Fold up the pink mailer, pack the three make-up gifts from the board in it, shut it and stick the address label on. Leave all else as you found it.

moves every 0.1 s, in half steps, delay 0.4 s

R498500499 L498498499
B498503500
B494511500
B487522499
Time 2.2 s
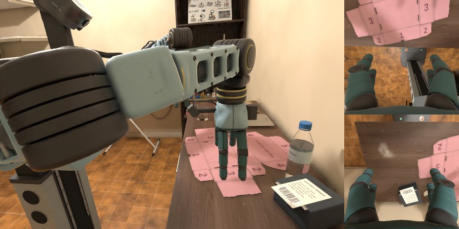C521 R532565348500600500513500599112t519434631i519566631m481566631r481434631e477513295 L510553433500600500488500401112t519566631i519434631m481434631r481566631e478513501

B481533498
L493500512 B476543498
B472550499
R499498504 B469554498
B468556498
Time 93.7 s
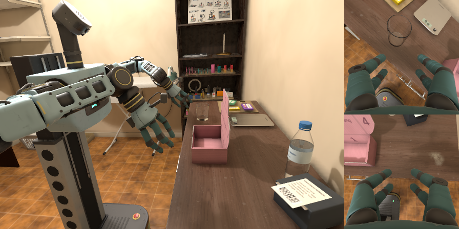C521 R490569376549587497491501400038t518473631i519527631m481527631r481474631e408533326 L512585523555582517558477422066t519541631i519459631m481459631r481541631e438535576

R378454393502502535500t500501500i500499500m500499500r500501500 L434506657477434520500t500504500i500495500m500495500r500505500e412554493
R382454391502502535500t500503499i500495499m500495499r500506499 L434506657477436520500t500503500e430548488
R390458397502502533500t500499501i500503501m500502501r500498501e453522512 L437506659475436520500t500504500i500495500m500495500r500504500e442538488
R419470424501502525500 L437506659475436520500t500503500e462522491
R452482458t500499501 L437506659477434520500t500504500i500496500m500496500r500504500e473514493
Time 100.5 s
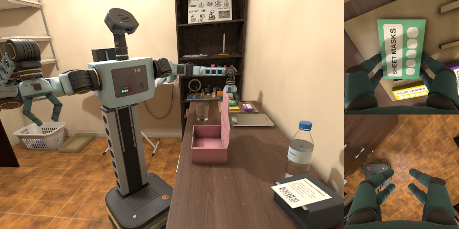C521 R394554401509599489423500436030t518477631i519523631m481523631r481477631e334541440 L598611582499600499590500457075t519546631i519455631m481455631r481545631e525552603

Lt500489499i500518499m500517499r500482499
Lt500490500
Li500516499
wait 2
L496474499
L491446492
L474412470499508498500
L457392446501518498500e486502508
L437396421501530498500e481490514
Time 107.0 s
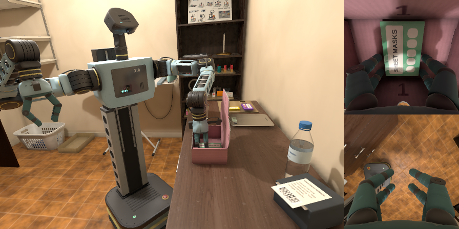C521 R394554401509599489423500436030t518477631i519523631m481523631r481477631e334541441 L530613442509600499487500401080t519548631i519452631m481452631r481548631e545537514

L486372523r500499500e507434525
L474382545e515440542
L473416583e524456566
L485450617t500499500i500502500m500502500r500498500e533474597
L518478637t500495500i500507500m500508500r500492500e537494625
L550492646503500503500t500499500i500501500m500501500r500499500e530502643
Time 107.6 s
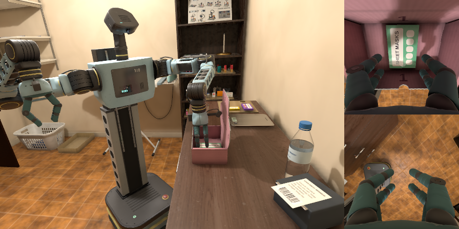C521 R394554401509599489423500436030t518477631i519523631m481523631r481477631e334541440 L529599444509600498487500401080t519548631i519452631m481452631r481548631e546529518

L573498645t500496500i500506500m500506500r500494500
L583500644t500499500i500499500m500499500r500501500
L585500644503500503500t500499500
L587500643i500499500m500499500r500501500
L587500643505500503500
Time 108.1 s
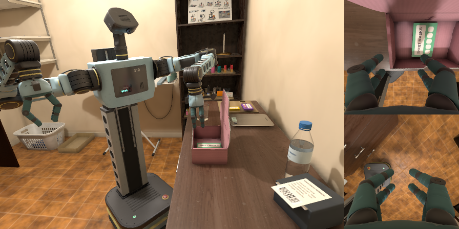C521 R394554401510599489423500436030t518477631i519523631m481523631r481477631e334541441 L530590464509600498487499401074t519545631i519456631m481456631r481544631e552526536

L587500643t500499500i500501500m500501500r500499500
L586494641505502503500t500496500i500507500m500507500r500493500
L584490640t500499500i500501500m500501500r500499500
L584496640t500496500i500506500m500506500r500494500
L584506640502500501500t500499500i500499500m500499500r500501500
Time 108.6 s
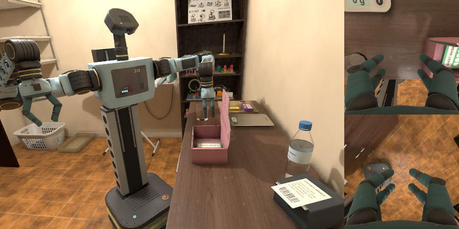C521 R394554401509599489423500436030t518477631i519523631m481523631r481477631e334541440 L549590495506600499487500401073t519544631i519455631m481456631r481544631e549534574

L586510639502500501500
L587508643i500499500m500499500r500501500e439528560
L587502643504500501500e446526550
L587500643t500499500i500501500m500501500r500499500e457522536
L587500645504500501500t500496500i500506500m500507500r500493500e470512524
